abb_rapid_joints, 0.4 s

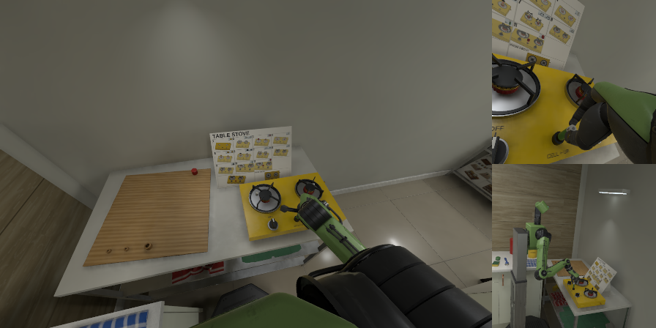R joints -22 36 133 -88 63, 345 -329 984, 0 0 -100, 73 -68 0, 3, tips 15 33 124, 16 57 126, 7 45 63, -11 43 56. Torso joints 860. Base. Head -18 48. Camera 125 -25 1614, 64 -21 -74, -31 -95 0
MoveAbsJ [-22.0,35.6,132.6,-87.6,63.4], vmax, fine, tool0;
g_MoveTo 2.5;
Set_thumb [14.9,33.4,124.2];
Set_index [15.9,57.1,125.5];
Set_middle [6.6,44.8,62.7];
Set_ring [-10.7,43.1,56.1];
Set_torso [860.5];
Set_base [0.0,0.0,0.0];
Set_head [-18.1,48.0];

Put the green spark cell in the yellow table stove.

MoveAbsJ [-22.6,35.5,131.7,-85.6,62.7], vmax, fine, tool0;
g_MoveTo 0.0;
Set_thumb [16.1,45.4,120.1];
Set_index [18.3,45.0,120.5];
Set_middle [6.6,44.8,62.6];
Set_ring [-10.8,43.2,56.1];
